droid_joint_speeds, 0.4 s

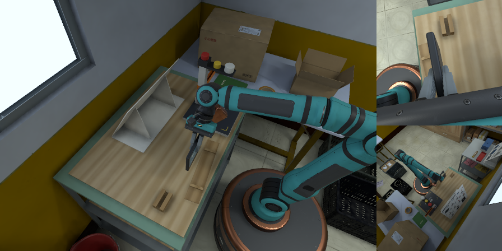R joints -3 -18 118 31 80 86, 468 134 189, -1 50 -87, 100 2 0, 14. Base. Camera 297 618 959, 25 -58 -78, -90 -43 4

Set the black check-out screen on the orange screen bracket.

[0.58, -0.09, -0.01, -0.08, 0.28, -0.32, 1.00, 0.000, 0.000, 0.000]
